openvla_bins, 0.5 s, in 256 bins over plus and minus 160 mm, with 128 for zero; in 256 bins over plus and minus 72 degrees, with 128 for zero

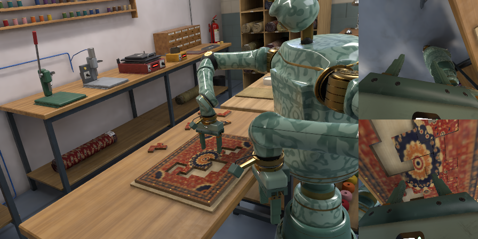R 135 121 1299, 12 93 35, -78 -14 62, 69. L 221 217 755, 13 92 36, -8 -35 93, 69. Base. Camera 1511, -12 -93 -36

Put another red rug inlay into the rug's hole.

148 86 198 136 184 150 159 128 128 128 128 128 128 159 128 128 128
